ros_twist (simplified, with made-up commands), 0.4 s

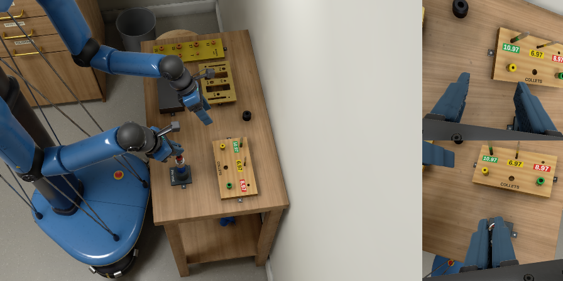R 472 -72 188, 42 34 -84, 63 -78 0, 8. L 536 103 135, 47 -13 -87, 23 -94 26, 60. Base. Camera 693 -716 1398, -9 49 -87, 99 14 -2

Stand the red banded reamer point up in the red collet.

right_twist: {linear: {x: 0.000, y: 0.000, z: -0.057}, angular: {x: 0.00, y: 0.00, z: 0.00}}
right_gripper: {position: 0.000}
left_twist: {linear: {x: 0.000, y: 0.000, z: 0.000}, angular: {x: 0.00, y: 0.00, z: 0.00}}
left_gripper: {position: 0.060}
cmd_vel: {linear: {x: 0.000, y: 0.000}, angular: {z: 0.000}}
